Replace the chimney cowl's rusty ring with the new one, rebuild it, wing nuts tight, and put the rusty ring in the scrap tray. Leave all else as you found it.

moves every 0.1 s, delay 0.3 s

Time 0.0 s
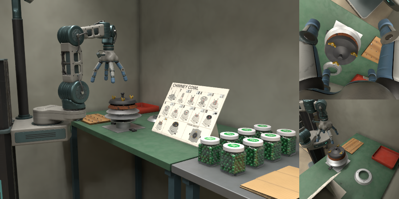C509 R443536684500600500468500595160t500407658i593500658m500593658r407500658e407480624

hold
R502500497500501500500
R509501488500505500500
R520503471500512500500
R529505451500519501500
R533506433500525500500e483500474
R531505419500529500500e478500471
R523503409500530499500e475500473
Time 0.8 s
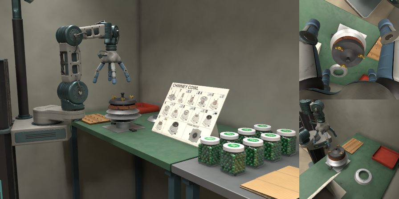C509 R449537676499600500479500598160t500407658i593500658m500593658r407500658e406480622

R514503411500529499500e474500477
R504503421499525499500e476500482
R498502440499519499500
R497500465499511499500
R498500486499504500500
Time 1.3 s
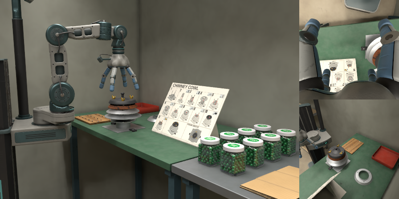C509 R462541632499600501531499595160t500407658i593500658m500593658r407500658e395479608

R500500498499501500500
hold
hold
hold
hold
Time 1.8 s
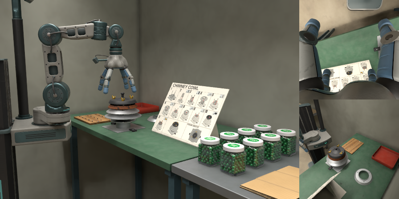C509 R461541619500600500544500590160t500407658i593500658m500593658r407500658e390479605

B500500502
B500500506
B500500514
B500500522
B500500529
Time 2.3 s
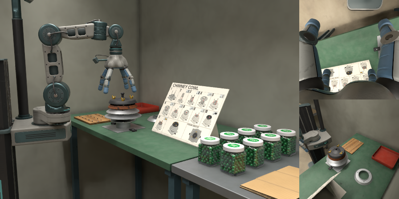C509 R461541619500600500543500590160t500407658i593500658m500593658r407500658e390480605

B500500536
B500500542
R500500501 B500500548
B500500553
B500500559
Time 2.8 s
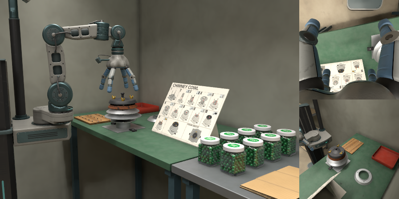C509 R462541630500600500534500594160t500407658i593500658m500593658r407500658e392480608

B500500564
B500500568
B500500571
B500500575
B500500578
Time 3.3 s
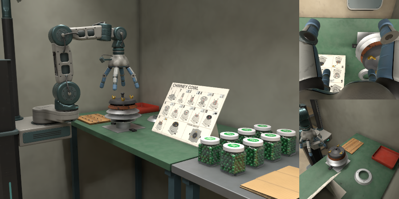C509 R460541655500600500512500599160t500407658i593500658m500593658r407500658e397480617

R500500501 B500500580
B500500581
B500500582
B500500582
B500500582
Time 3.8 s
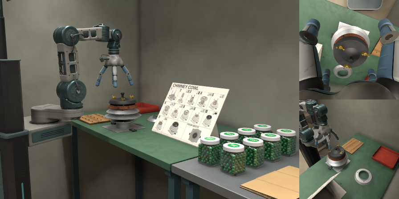C509 R449541685500600500482500598160t500407658i593500658m500593658r407500658e400480630

B500500581
B500500579
B500500576
B500500573
B500500569
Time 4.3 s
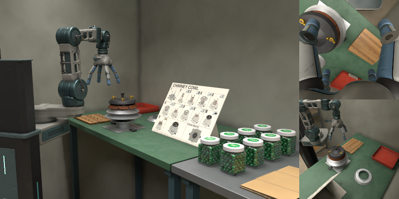C509 R429541712500600500452500588160t500407658i593500658m500593658r407500658e400480645

B500500565
B500500560
B500500554
R500500499 B500500548
B500500543
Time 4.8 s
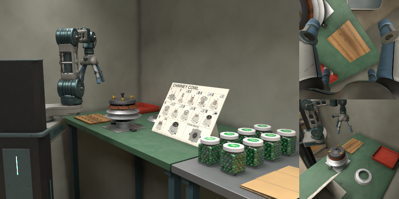C509 R406541729500600500431500572160t500407658i593500658m500593658r407500658e395480656

B500500537
R501500500 B500500530
B500500522
B500500515
B500500508
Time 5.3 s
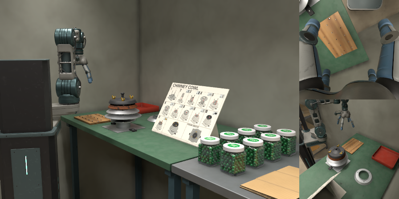C509 R389541736500600500419500559160t500407658i593500658m500593658r407500658e391480663

hold
hold
hold
B503500500
B515500500
B530500500
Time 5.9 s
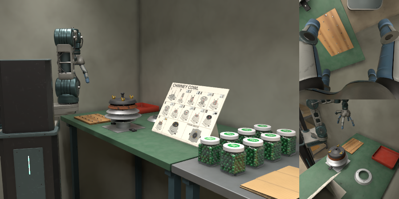C509 R385541737500600500417500556160t500407658i593500658m500593658r407500658e389480665

B543500500
B549500500
B547500500
B539500499
B527500499
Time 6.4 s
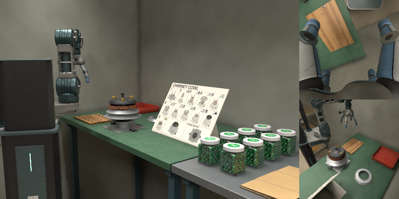C509 R383541749500600500417500556160t500407658i593500658m500593658r407500658e387480677

hold
B502500495
B501500487
B502500477
B503500468
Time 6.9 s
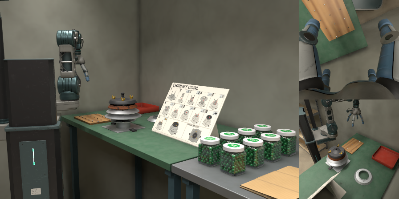C509 R380542767500600500417500556160t500407658i593500658m500593658r407500658e383480694

R501500499 B505500460
B506500452
B506500445
B507500439
R501499499 B508499435
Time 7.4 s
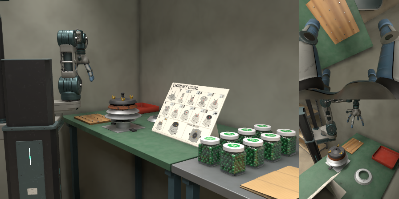C509 R389541764500600500423500564160t500407658i593500658m500593658r407500658e386480692

B508499430
B508499426
B509499423
B510499421
B510499420
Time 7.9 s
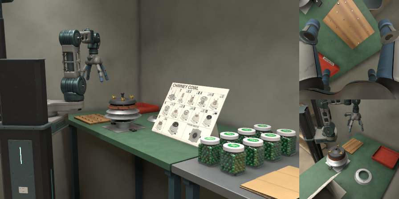C509 R412541756500600500440500580160t500407658i593500658m500593658r407500658e391480687

B509499420
B509499422
B509499425
B508499428
B508499432
